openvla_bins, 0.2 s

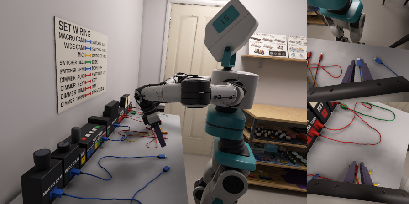R -13 143 1235, -13 83 55, 99 5 14, 18. L 42 193 869, 33 89 30, 18 25 -95, 21. Base. Camera 468, 9 -97 -23

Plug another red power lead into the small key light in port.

127 138 132 128 128 128 36 128 128 128 128 128 128 43 128 128 128
